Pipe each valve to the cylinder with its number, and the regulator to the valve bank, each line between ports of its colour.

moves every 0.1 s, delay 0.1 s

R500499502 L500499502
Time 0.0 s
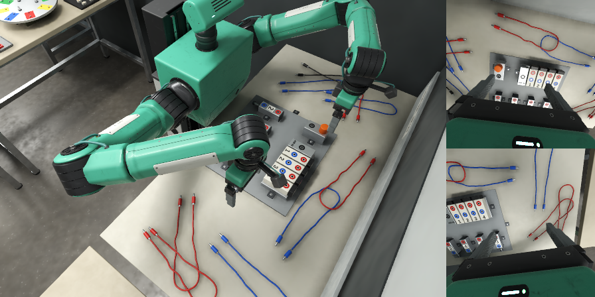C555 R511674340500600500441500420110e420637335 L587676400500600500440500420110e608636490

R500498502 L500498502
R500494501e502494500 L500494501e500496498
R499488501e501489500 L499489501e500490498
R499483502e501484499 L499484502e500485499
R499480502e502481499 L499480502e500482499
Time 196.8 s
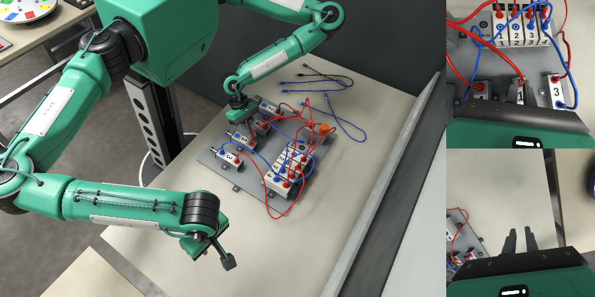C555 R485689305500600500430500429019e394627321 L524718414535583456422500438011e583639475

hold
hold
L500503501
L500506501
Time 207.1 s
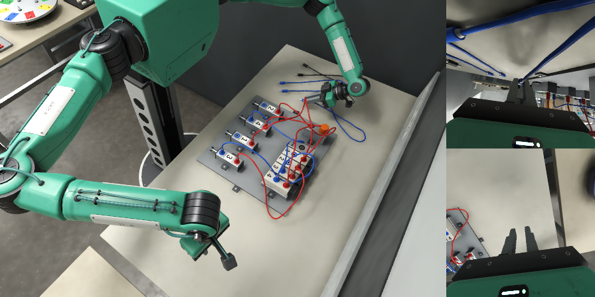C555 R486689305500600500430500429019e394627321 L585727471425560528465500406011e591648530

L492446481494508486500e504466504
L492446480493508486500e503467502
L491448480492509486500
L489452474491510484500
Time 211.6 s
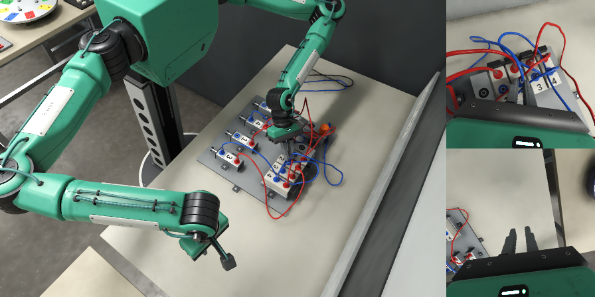C555 R485689305500600500430500429019e394627321 L555717389522583449408500461011e589644494

L500511502
L500513501
L500514501503500501500
L500517501505500502500e497501489
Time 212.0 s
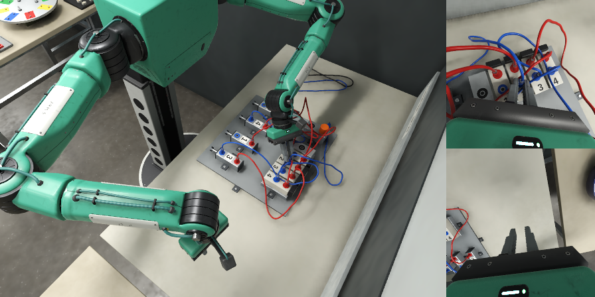C555 R485688305501600500430500429019e394627321 L555719389522582448408500461011e589645494

L500516502501500501500
L500514503495500498500
L500514502498500499500
L500513502504500502500
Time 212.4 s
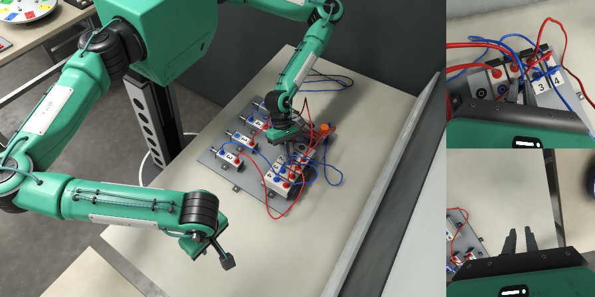C555 R485689305501600500430501429019e394627321 L555720389524580445408500461011e589647495

L500513502506500503500
hold
hold
hold
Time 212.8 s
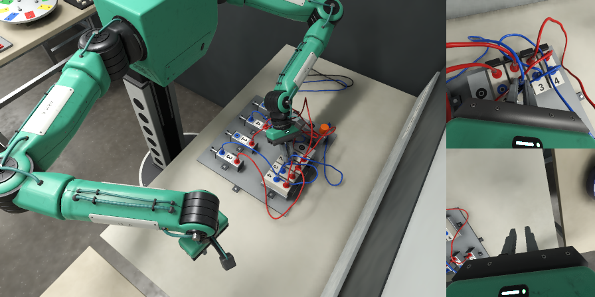C555 R485689305501600500430500429019e394627321 L555720389523581446408500461011e589646494

L500509502
L500504502
L500501502
L500498502
hold
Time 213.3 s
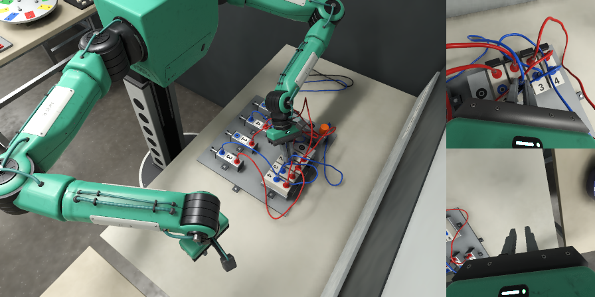C555 R485689305500600500430501429019e394627321 L555720389522583448408500461011e589646494

hold
L500498502500500500510
L500498502500500500509
hold
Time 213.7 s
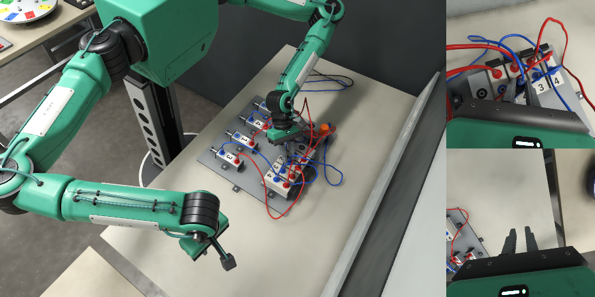C555 R485688305500600500430500429019e393627321 L555720389522583448408500461021e589645494

L500500501
hold
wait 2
L497489507e502492502
L494477513e504484506
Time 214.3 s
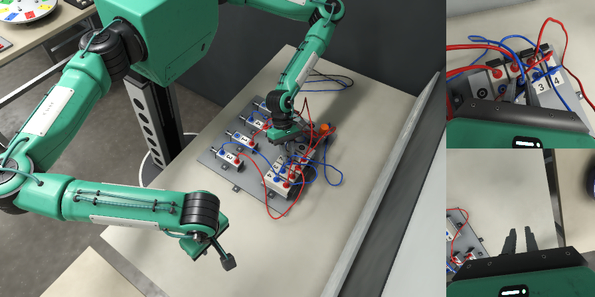C555 R485689305500600500430500429019e394627321 L555720389522583448408500461020e589645494

L493465517501500501500e505476509
L493456516503500502500
L495450511506500503500
L497449506509500504500
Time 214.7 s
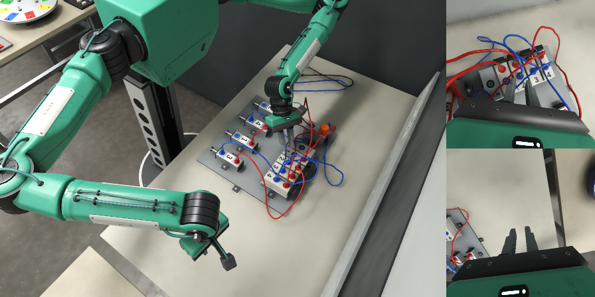C555 R485688305500600500430500429019e394627321 L553706395521584450408499461020e591635498

L498457503508500503500e499467495
L498470502506500502500e498476494
L499484502
hold
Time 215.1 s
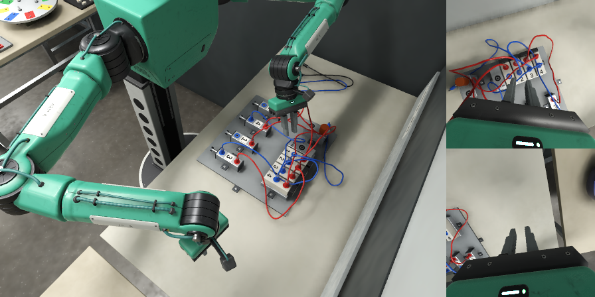C555 R485689305500600500430501429019e394627321 L552689397517590460408500461020e591622497

hold
hold
L508495508502504501500
L518490516504508502500
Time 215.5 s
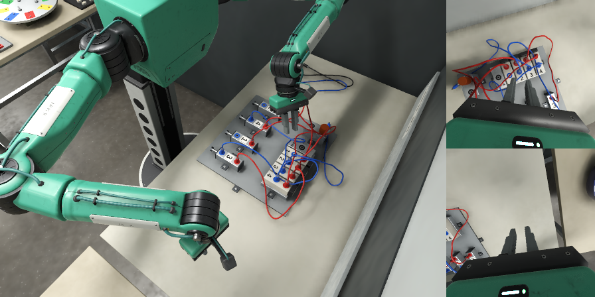C555 R485689305500600500430500429019e394627321 L552687397517590460408500461020e591621497

L529487525506511503500
L537489532508514503503e503490539
L542492537508515502500
L544496538508515502500
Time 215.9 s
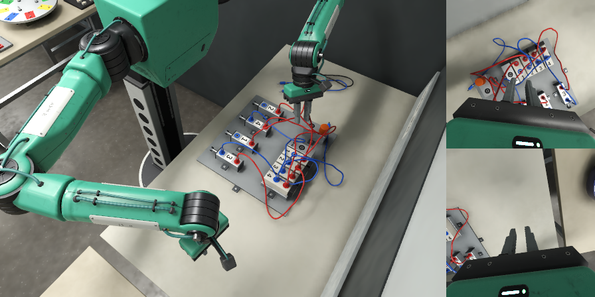C555 R485689305500600500430500429019e394627321 L563683406508594467403500476023e593618511

L544498539509515501500
L544500538509515500500e498499527
L544505538509515500500
L542512537509515500503
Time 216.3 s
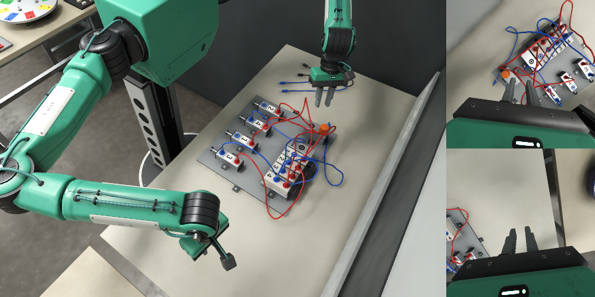C555 R485689305500600500430500429019e393627321 L583682422500598478400500498023e593617526

L534528531508514499500
L527542524507512498500e501515501
L520551517507511498500e502517493
L515553513506510498500e503520489
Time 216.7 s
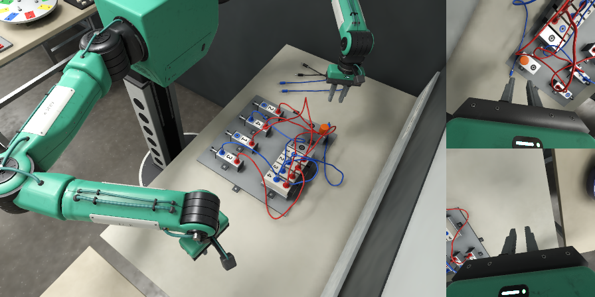C555 R485688305500600500430500429019e393627321 L597691434498599488401499516026e592622532

L512554513505509498500e502520487
L512548512504508498500
L510538510503506499500
L507525507502504499500
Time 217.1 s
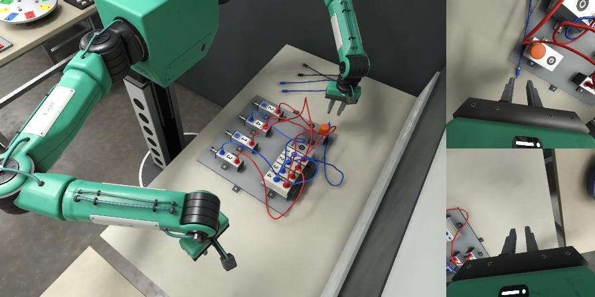C555 R485689305500600500430500429019e393627321 L605716440499600498405500531026e593630528

L503513504501502499500
hold
L499500501
hold
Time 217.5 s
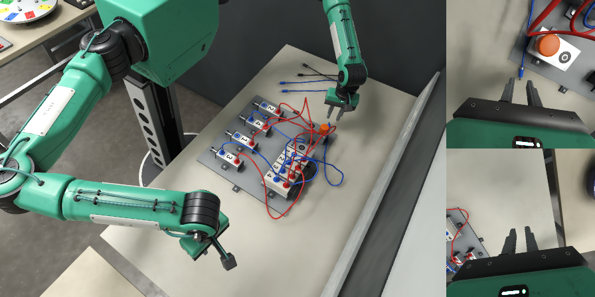C555 R485689305500600500430500429019e393627321 L607723441500600500406500535026e593633527

L499501501
L499510501
L499520501
L499525501
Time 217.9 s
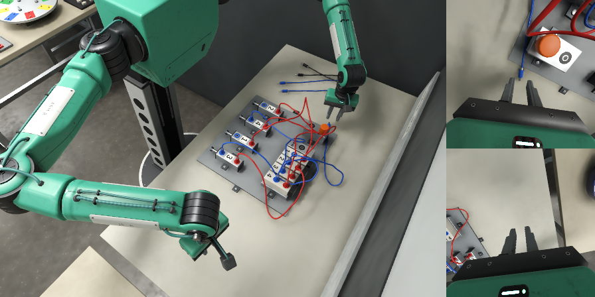C555 R485689305500600500430500429019e393627321 L607725441500600500406500535026e593634527

L498524500500501500500
L499521501e500508489
L499517501e500506490
L500508500e500505493
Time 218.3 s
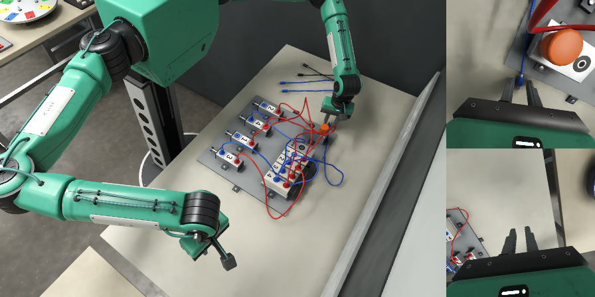C555 R485689305500600500430500429019e393627321 L606736441499600501407499536026e593639524

Le500503496
L499501501
hold
L499501501500500500474
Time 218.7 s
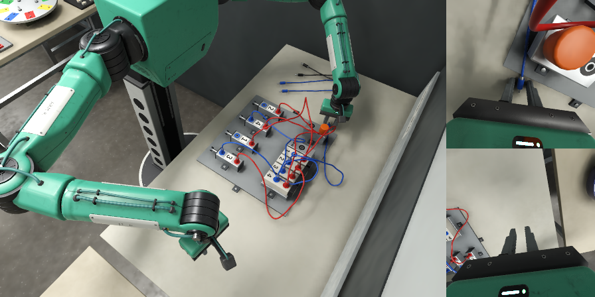C555 R485689305500600500430500429019e394627321 L606738441500600500407500535026e593639523

hold
hold
hold
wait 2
L502494507500495500500
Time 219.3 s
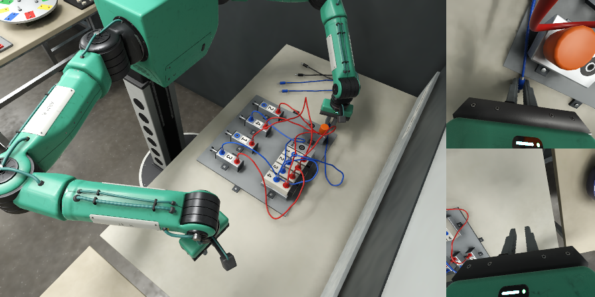C555 R485689305500600500430500429019e394627321 L607738441500600500406500535012e593639523

L504487513500489500500
L508484519500482500500
L510488523500477500500
L510494525500475500500
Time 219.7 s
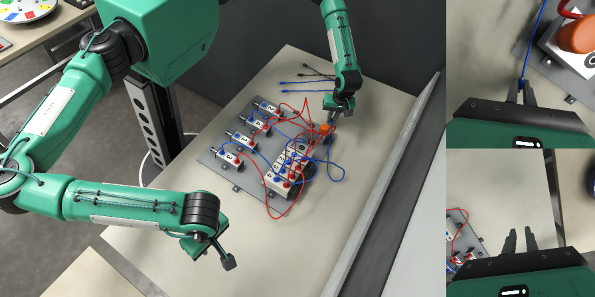C555 R485689305500600500430500429019e393627321 L609733446500600500401500516012e592637528

L511499525500475500500
L511504525500476500500
L511508525500478500500
L509510522500483500500e498502508
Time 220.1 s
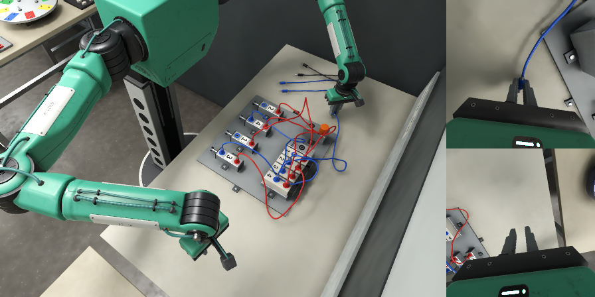C555 R485689305500600500430500429019e393627321 L614734457500600500402500480012e591637537

L506510516500490500500
L503506508500495500500
hold
hold
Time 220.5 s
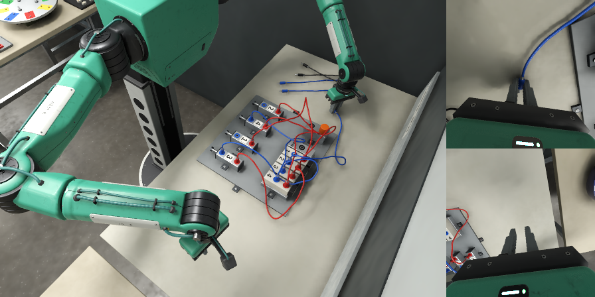C555 R485689305500600500430500429019e394627321 L617738462500600500406500467012e590638540

L499499501
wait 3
L499498501
hold
L499499501
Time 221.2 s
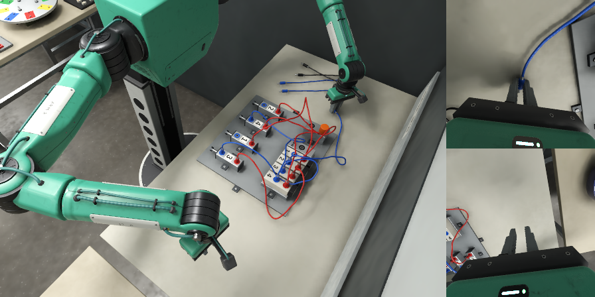C555 R485689305500600500430500429019e394627321 L617737462500600500406500467012e590638541

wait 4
L499499501500500500514
hold
hold
hold
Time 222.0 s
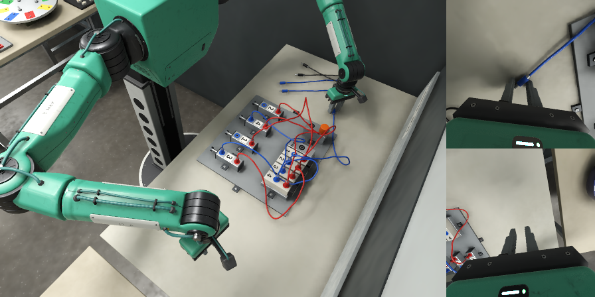C555 R485689305500600500430500429019e394627321 L617737462500600500406500467026e590638541

hold
hold
hold
hold
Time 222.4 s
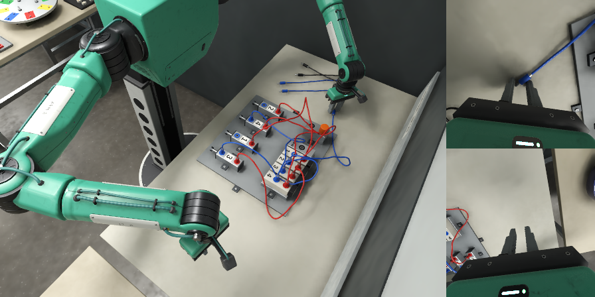C555 R485689305500600500430500429019e394627321 L617737462500600500406500467026e590638541

hold
hold
hold
hold
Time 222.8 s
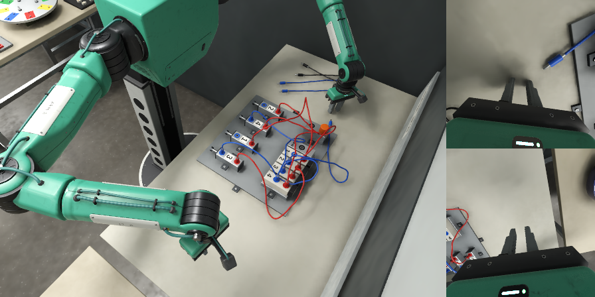C555 R485689305500600500430500429019e394627321 L617737462500600500406500467026e590638541

hold
hold
L499487500501501500500
L499475499503503501500
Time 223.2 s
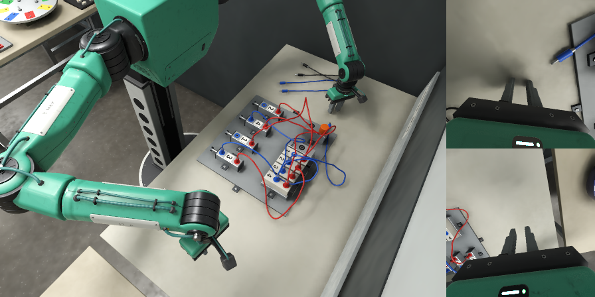C555 R485689305500600500430500429019e394627321 L617737462500600500406500467026e590638541

L498470495509508503500
L497472491516514504503
L496480487520517504500
L496488484522517504504e507494440
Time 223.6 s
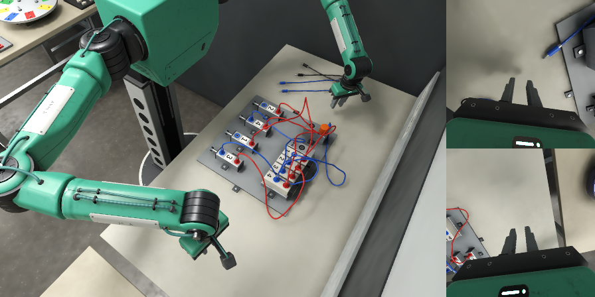C555 R485688306500600500430500429019e393627321 L616726461497599514402500478028e592634535

L495492483522518502500
L495493483522518500500
L495494483521517499500
L496494485520515498500
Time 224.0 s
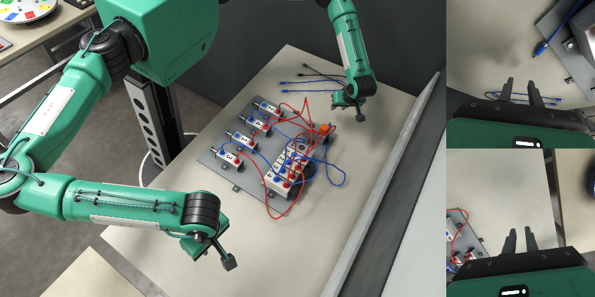C555 R485689305500600500430500429019e394627321 L614723453502589545400500505032e593632510

L498495489515512498500
L499496493510509498500
L499497498505505499500
hold
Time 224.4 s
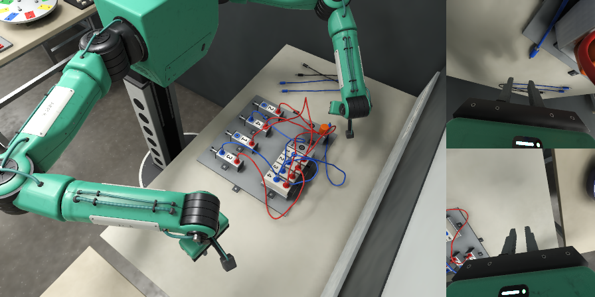C555 R485689305500600500430500429019e393627321 L613721447515576563403500523032e591633494

hold
L500500501
L500500500499500500500
L498503499494501501500
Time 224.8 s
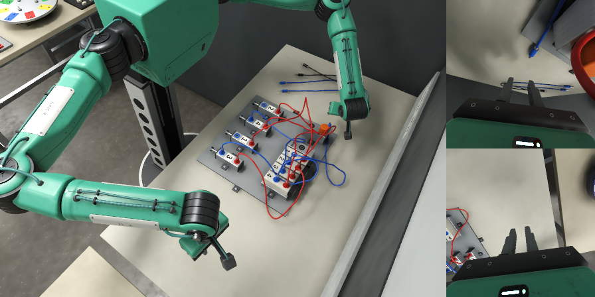C555 R485689305500600500430500429019e393627321 L613720447516575564403500524032e590633493

L496506498487503503500e504496519
L494508497480504505500e506496530
L493509495476505507497
L492510494475506508500
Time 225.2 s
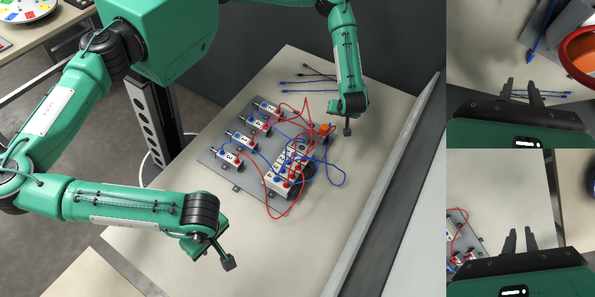C555 R485689305500600500430501429019e393627321 L612723446514586549404500528032e592631501

L492510493474506508500
L492511492475505509500
L492513493477505509500
L494517496485503505500e498512518
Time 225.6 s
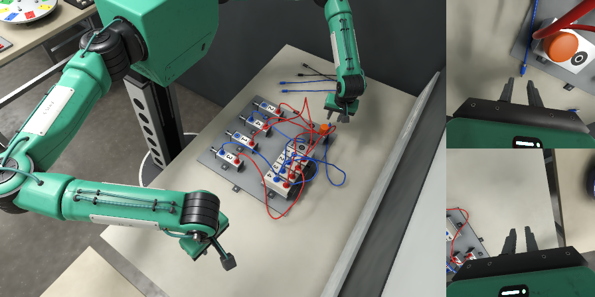C555 R485689305500600500430500429019e393627321 L608727442505599514407500536029e593634519

L497520500494501502500
L499520500
L500518500
L500510501
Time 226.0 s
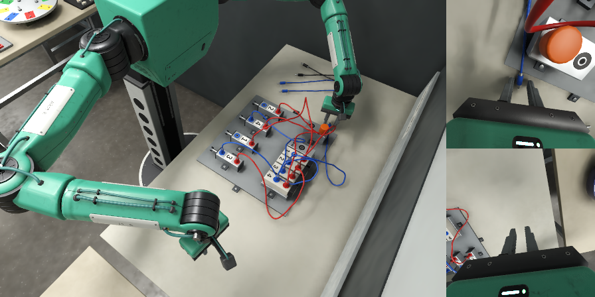C555 R485689305500600500430500429019e394627321 L607736441500600501408500539029e593639524

L499502502
hold
hold
L499501502500500500471
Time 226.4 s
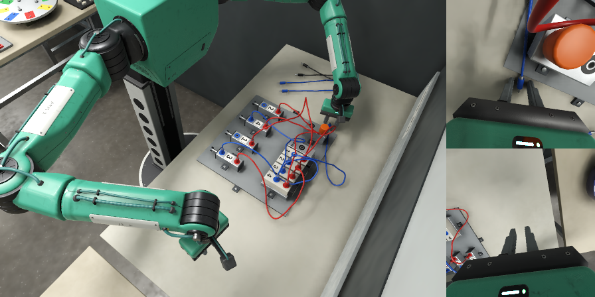C555 R485689305500600500430500429019e394627321 L607738441500600500408500539029e592641523

hold
hold
hold
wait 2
L506493504500501500500
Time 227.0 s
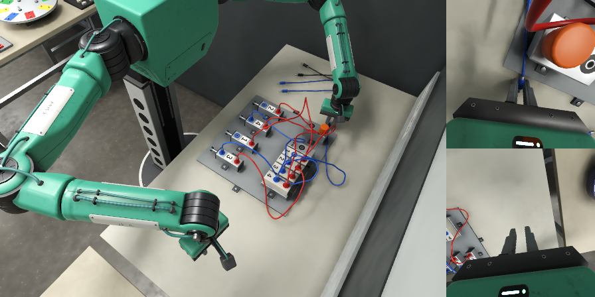C555 R485689305500600500430500429019e394627321 L607738441500600500408500539012e592641523

L512485508500502500500
L520481512500504500500
L525482516500506500500
L530487518500507500500e500494507
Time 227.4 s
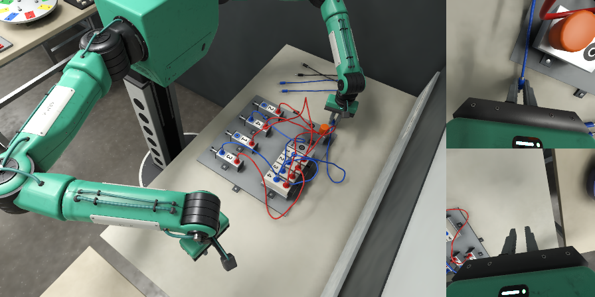C555 R485689305500600500430500429019e394627321 L612733443500600500409500542012e592638526

L533494519500508500500e500496503
L536498521500509500500
L536499521500509500500
L534500520500509499500
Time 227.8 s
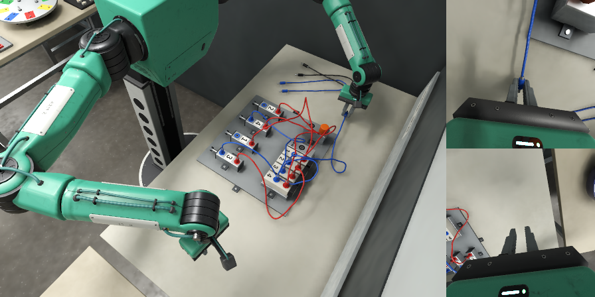C555 R485688305500600500430500429019e393626321 L626730451500600500415500553012e592637530

L534501520500509499500
L531504518500508499500
L528507516500506500500
L524510514500505500500e501508487
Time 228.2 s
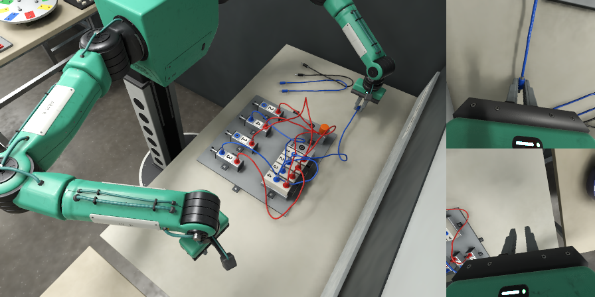C555 R485689305500600500430500429019e393626321 L641731459500600500422500563012e592639530

L522511513500503499500
L518510511500502499500
L513509509500502500500
L507506505
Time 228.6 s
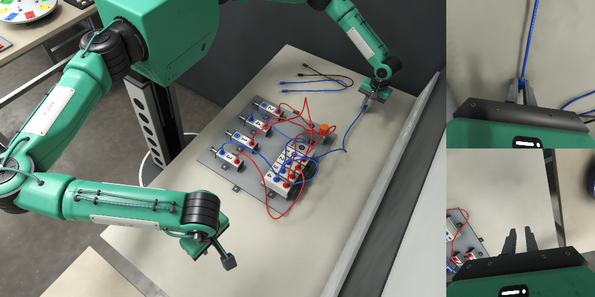C555 R485689305500600500430500429019e393627321 L651736464500600500426500567012e592643526

hold
L499499501
hold
hold
hold
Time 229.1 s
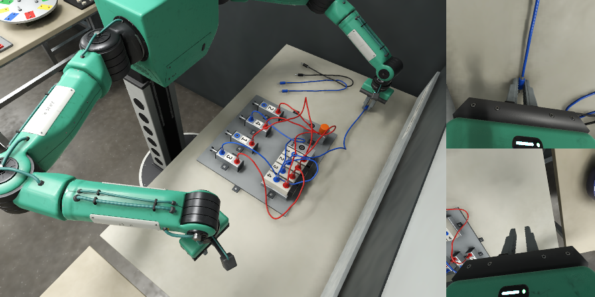C555 R485689305500600500430500429019e393627321 L653738465500600500427500568012e592644525

L504499505
L509499509
L511499510
L509499509
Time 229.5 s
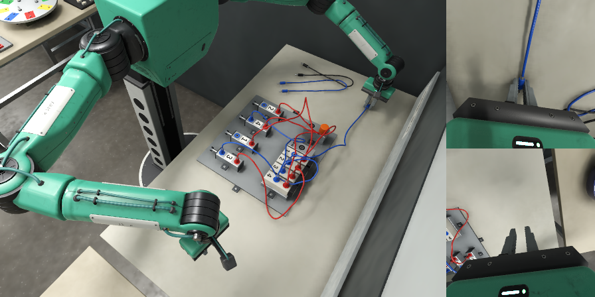C555 R485689305500600500430500429019e393627321 L656738467500600500427499568012e592645525

L505499506
hold
hold
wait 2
L499499501500500500514
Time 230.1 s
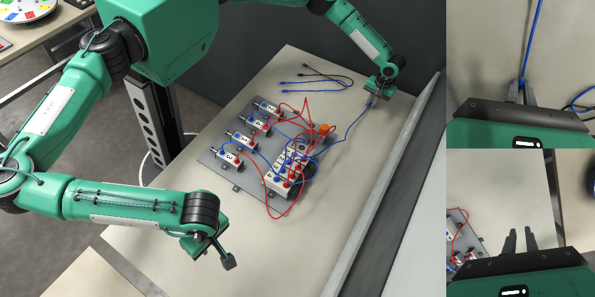C555 R485689305500600500430500429019e393627321 L658738469500600500427500568012e592645524

hold
hold
hold
hold
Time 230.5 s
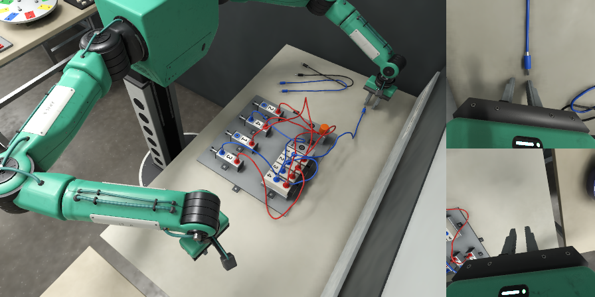C555 R485689305500600500430500429019e393627321 L658738469500600500427499568026e592645524

hold
hold
hold
hold
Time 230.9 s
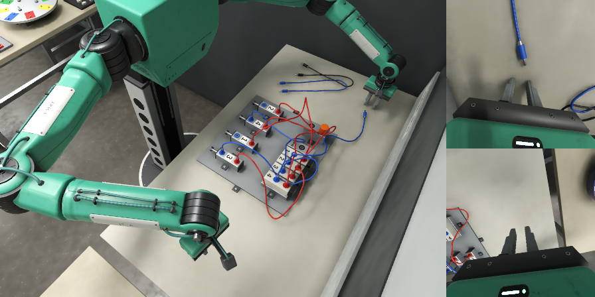C555 R485689305500600500430500429019e393627321 L658738469500600501427499568026e592645524

hold
hold
hold
L499488500500500499500
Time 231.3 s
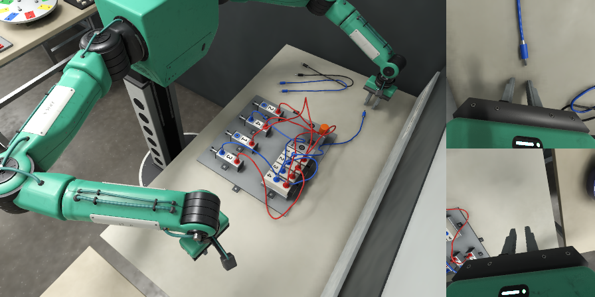C555 R485689305500600500430500429019e393627321 L658738469500600501427499568026e592645524

L498477498502499498500
L495470493507496493500e504478498
L491472488514494489503
L489479482518492487500
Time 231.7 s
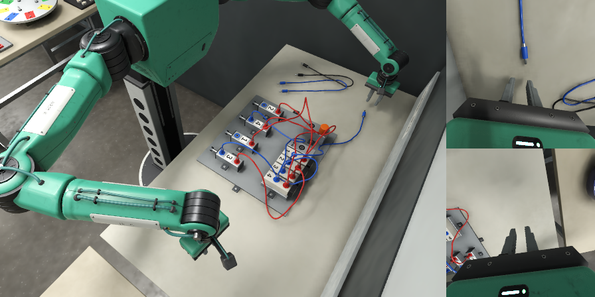C555 R485688306500600500430500429019e393627321 L657729467507599508424500565026e592640526

L487488478520491486503
L486494476521491486500
L485496476521491486500
L484496476521491487500e491506436
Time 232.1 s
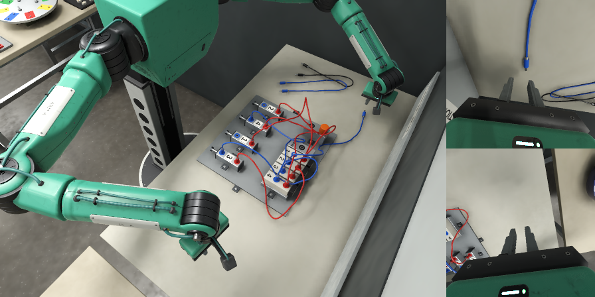C555 R485689305500600500430500429019e394627321 L651724457524589538416499555031e593634512

L484497476521491488503
L485497477521492489500
L486499480519493490500
L489499485515494493500
